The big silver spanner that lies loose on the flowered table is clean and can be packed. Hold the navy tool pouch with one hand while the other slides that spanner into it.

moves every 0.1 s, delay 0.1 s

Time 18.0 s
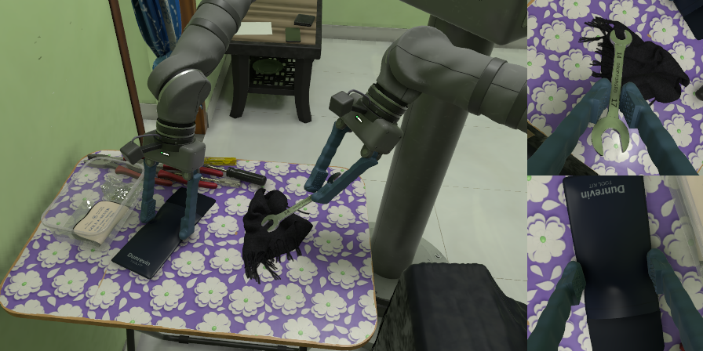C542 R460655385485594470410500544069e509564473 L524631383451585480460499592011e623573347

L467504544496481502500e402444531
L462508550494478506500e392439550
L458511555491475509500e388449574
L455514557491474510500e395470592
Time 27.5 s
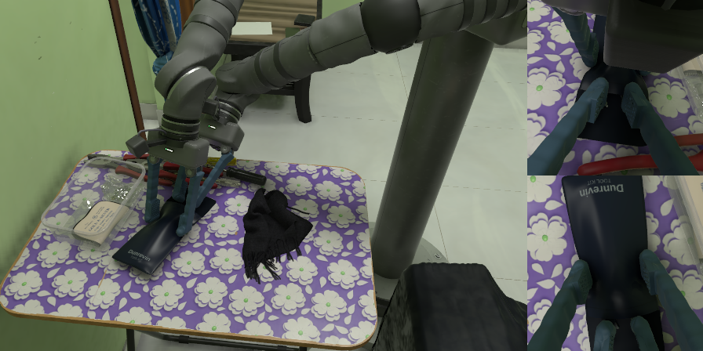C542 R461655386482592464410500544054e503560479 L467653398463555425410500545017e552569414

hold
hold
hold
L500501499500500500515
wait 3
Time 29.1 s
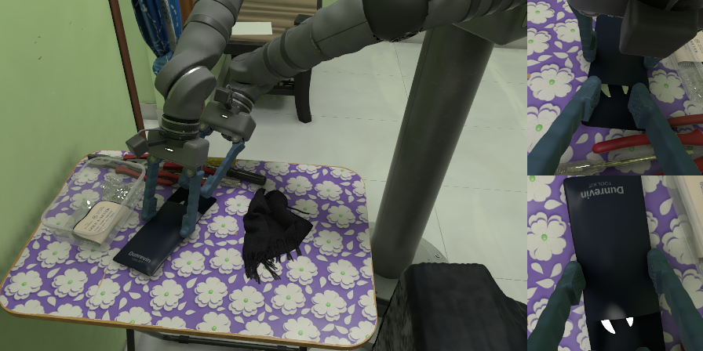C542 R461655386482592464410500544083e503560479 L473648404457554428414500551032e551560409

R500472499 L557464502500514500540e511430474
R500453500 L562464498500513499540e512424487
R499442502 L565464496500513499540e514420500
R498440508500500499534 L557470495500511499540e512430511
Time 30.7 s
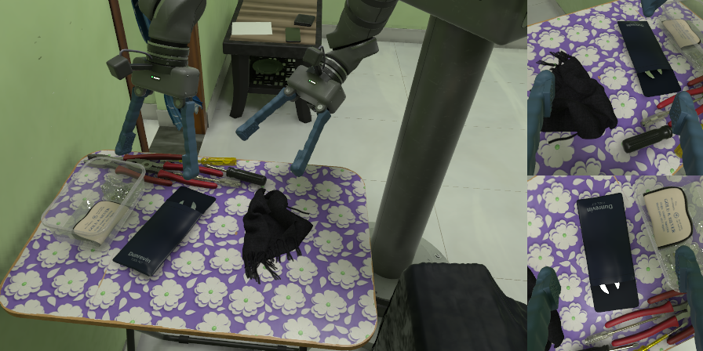C542 R459625393483592464410501545124e496536490 L505628404440555442431500572124e558520402

hold
hold
hold
hold
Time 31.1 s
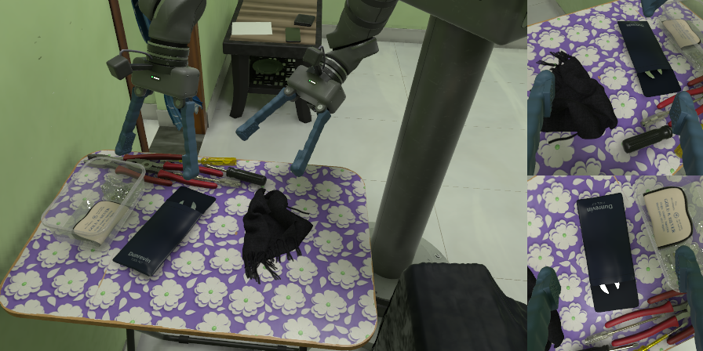C542 R459625393483592464410501544124e496536490 L505628404440555442431500572124e558520402

hold
hold
hold
hold
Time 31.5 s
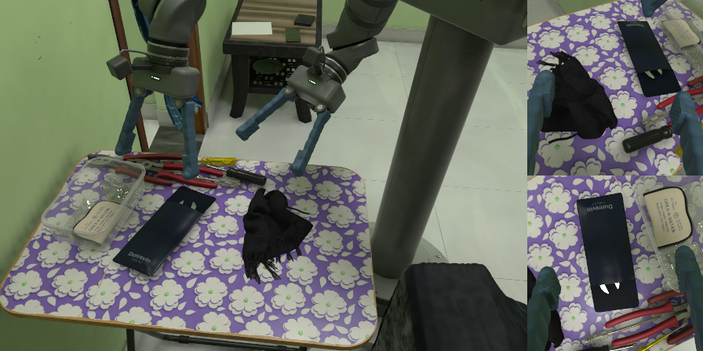C542 R459625393483592464410500544124e496536490 L505628404440555442431500572124e558520402

done
